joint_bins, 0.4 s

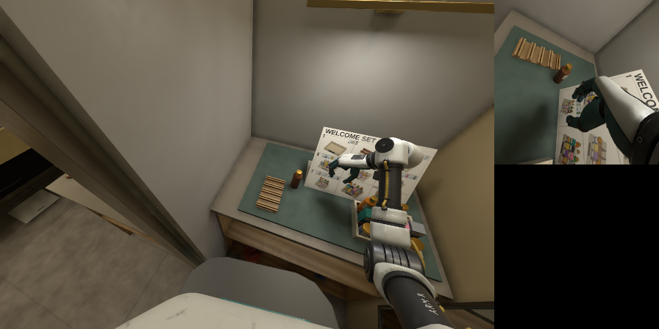R joints 34 21 85 51 -97 -49, 547 -279 172, 1 0 -100, 54 84 1, 38, tips 15 20 125, 24 73 125, 7 74 125, -10 40 66, -21 39 60. Torso joints 437. Base. Camera 70 11 718, 65 13 -75, 20 -98 0

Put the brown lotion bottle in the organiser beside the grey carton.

157 83 83 101 109 72 101 128 128 128 128 128 128 128 128 128 128 128 128 128 128 128 128 128 128 128
